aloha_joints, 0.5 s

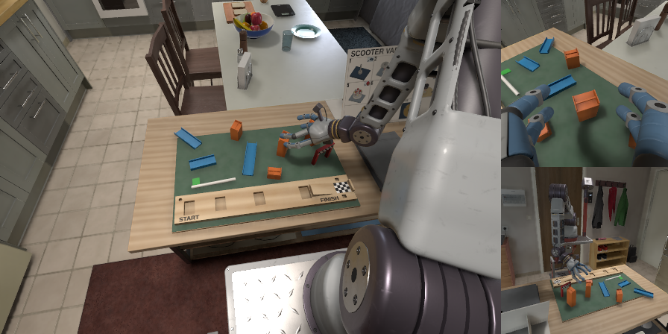R joints 27 54 122 -73 -54 94, 703 -53 160, 60 57 -57, 69 -72 0, 95, tips 18 -55 147, 18 55 147, -18 56 147, -18 -56 147. Torso joints 575. Base. Head -8 55. Camera 170 180 736, 57 -8 -82, -14 -99 0
[0.471, 0.938, 2.136, -1.276, -0.947, 1.645, 0.75, 0.018, -0.055, 0.147, 0.018, 0.055, 0.147, -0.018, 0.056, 0.147, -0.018, -0.056, 0.147, 0.575, 0.000, 0.000, 0.000, -0.141, 0.961]

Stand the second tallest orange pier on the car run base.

[0.483, 0.960, 1.938, -1.725, -0.907, 1.878, 0.76, 0.018, -0.056, 0.147, 0.018, 0.055, 0.147, -0.018, 0.056, 0.147, -0.018, -0.056, 0.147, 0.575, 0.000, 0.000, 0.000, -0.141, 0.961]
